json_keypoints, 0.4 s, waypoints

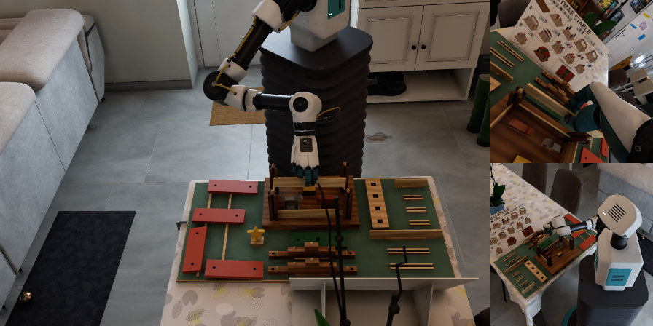R 360 -443 203, -2 -4 -100, 74 -67 2, 2, tips 15 37 124, 23 54 125, 6 54 125, -10 43 56, -22 42 51. Base. Camera 1121 -1241 1254, -60 45 -66, 66 75 -9
{"arm": {"points": [362.3, -438.1, 323.2, 352.2, -436.0, 203.1, 368.2, -450.7, 203.5], "thumb": [14.6, 37.3, 124.2], "index": [23.5, 54.3, 125.1], "middle": [6.2, 53.7, 125.4], "ring": [-9.9, 43.2, 55.7], "little": [-22.0, 42.3, 50.8]}, "base": [0.0, 0.0, 0.000]}

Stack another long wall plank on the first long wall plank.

{"arm": {"points": [361.3, -438.6, 310.1, 350.9, -436.8, 190.1, 365.5, -450.4, 190.3], "thumb": [14.1, 47.5, 121.1], "index": [22.8, 50.3, 123.5], "middle": [5.7, 47.3, 122.4], "ring": [-10.1, 43.4, 55.6], "little": [-21.3, 41.5, 51.5]}, "base": [0.0, -0.2, 0.000]}
